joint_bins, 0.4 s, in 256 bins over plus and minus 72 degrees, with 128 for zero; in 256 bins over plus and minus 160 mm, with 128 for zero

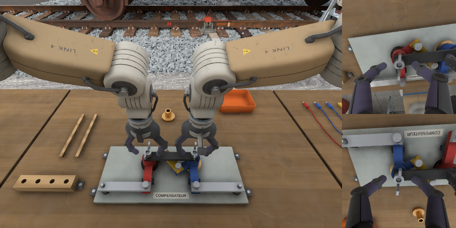R joints 108 0 -113 90 -67 17 95, 382 -74 82, 0 0 -100, 9 100 0, 56, tips 0 -37 146, 0 36 147. L joints 111 0 -116 92 -63 18 -94, 382 76 83, 0 0 -100, -9 -100 0, 56, tips 0 37 146, 0 -36 147. Torso joints 516. Base. Head 0 45. Camera 103 0 534, 71 0 -71, 0 -100 0

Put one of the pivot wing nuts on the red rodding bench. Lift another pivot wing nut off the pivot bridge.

128 128 128 128 128 128 128 65 128 138 128 128 119 128 128 128 128 128 128 128 128 66 128 118 129 128 138 128 128 128 128 128 128 128
